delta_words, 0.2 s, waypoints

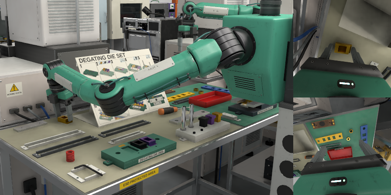R 222 278 2001, 1 100 -1, 72 0 69, 110. L -339 499 1488, 10 99 13, 82 -1 -57, 61. Base. Camera 522, 0 27 96, 100 -1 0

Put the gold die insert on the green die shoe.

R left 1 tipaway 0 L right 0 tipaway 0 close 51 B500500500
